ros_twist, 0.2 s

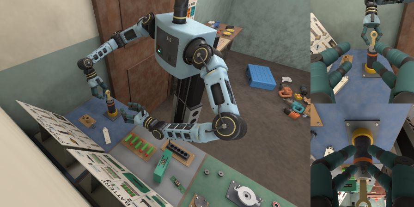R 447 -196 999, -19 39 -90, -91 -43 0, 16, tips 19 -17 131, 19 16 131, -19 16 131, -19 -16 131. L 379 65 1079, 42 -91 0, -91 -42 0, 36, tips 18 26 131, 19 -26 131, -19 -26 131, -19 26 131. Base. Camera 537 637 1675, -36 -63 -69, -88 48 2

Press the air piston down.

right_twist: {linear: {x: 0.003, y: -0.009, z: 0.001}, angular: {x: -0.15, y: -0.05, z: -0.02}}
right_gripper: {position: 0.016}
right_thumb: {thumb_x: 0.000, thumb_y: 0.000, thumb_z: 0.000}
right_index: {index_x: 0.000, index_y: 0.000, index_z: 0.000}
right_middle: {middle_x: 0.000, middle_y: 0.000, middle_z: 0.000}
right_ring: {ring_x: 0.000, ring_y: 0.000, ring_z: 0.000}
left_twist: {linear: {x: 0.000, y: 0.000, z: 0.000}, angular: {x: 0.00, y: 0.00, z: 0.00}}
left_gripper: {position: 0.035}
left_thumb: {thumb_x: 0.000, thumb_y: 0.000, thumb_z: 0.000}
left_index: {index_x: 0.000, index_y: 0.000, index_z: 0.000}
left_middle: {middle_x: 0.000, middle_y: 0.000, middle_z: 0.000}
left_ring: {ring_x: 0.000, ring_y: 0.000, ring_z: 0.000}
cmd_vel: {linear: {x: 0.000, y: 0.000}, angular: {z: 0.00}}
